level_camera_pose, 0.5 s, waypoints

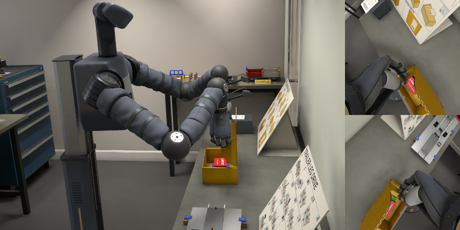R 175 563 1539, 13 82 56, -7 57 -82, 2, tips 12 34 124, 21 49 124, 4 53 126, -12 48 121, -28 49 109. L 202 562 1745, -2 82 -57, -14 -56 -81, 2, tips 14 -36 125, 25 -50 124, 7 -55 126, -12 -50 121, -27 -50 109. Base. Camera 736, -2 28 96, 100 6 0
R544641635513582556493557418002t500500500i500500500m500500500r500500500l500500500 L550641686498582443486444419002t500500500i500500500m500500500r500500500l500500500 B500500500

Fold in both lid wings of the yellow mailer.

R545641632514585551536544418000t508539480i498483491m500488494 L552641688500584446444455431000t505460479i496514493m498515493r501503499
